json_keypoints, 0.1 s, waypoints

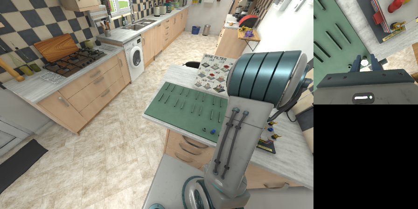R 477 -113 133, 0 0 -100, -47 -88 0, 28. Base. Camera -6 182 669, 59 27 -76, 42 -91 0
{"arm": {"points": [477.0, -112.6, 252.6, 488.4, -91.2, 132.6, 465.7, -134.0, 132.6]}, "base": [0.0, 0.0, 0.000]}

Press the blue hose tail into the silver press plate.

{"arm": {"points": [457.9, -67.0, 230.1, 472.6, -47.7, 110.1, 443.4, -86.4, 110.1]}, "base": [0.0, 0.0, 0.001]}
